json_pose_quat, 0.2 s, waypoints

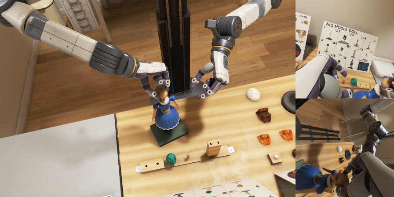R 437 -152 278, 41 24 -88, -54 84 -3, 16, tips 15 24 124, 15 66 125, 7 45 62, -10 43 56, -22 42 51. L 450 -40 254, 19 -78 -59, -97 -25 2, 17, tips 15 -24 124, 15 -69 125, 6 -44 74, -10 -40 66, -21 -39 60. Base. Camera 854 -178 861, -57 -3 -82, 16 97 -15
{"right": {"position": [0.437, -0.152, 0.278], "rotation": [0.239, -0.278, 0.929, 0.056], "gripper": 0.016, "thumb": [0.015, 0.024, 0.124], "index": [0.015, 0.066, 0.125], "middle": [0.007, 0.045, 0.062], "ring": [-0.010, 0.043, 0.056], "little": [-0.022, 0.042, 0.051]}, "left": {"position": [0.450, -0.040, 0.254], "rotation": [0.283, 0.707, -0.542, 0.354], "gripper": 0.017, "thumb": [0.015, -0.024, 0.124], "index": [0.015, -0.069, 0.125], "middle": [0.006, -0.044, 0.074], "ring": [-0.010, -0.040, 0.066], "little": [-0.021, -0.039, 0.060]}, "base": [0.000, 0.000, 0.000]}

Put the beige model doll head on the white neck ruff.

{"right": {"position": [0.438, -0.152, 0.277], "gripper": 0.002, "thumb": [0.016, 0.029, 0.123], "index": [0.016, 0.061, 0.124], "ring": [-0.010, 0.043, 0.055], "little": [-0.021, 0.042, 0.051]}, "left": {"thumb": [0.015, -0.025, 0.124], "index": [0.015, -0.070, 0.125], "little": [-0.021, -0.039, 0.059]}}
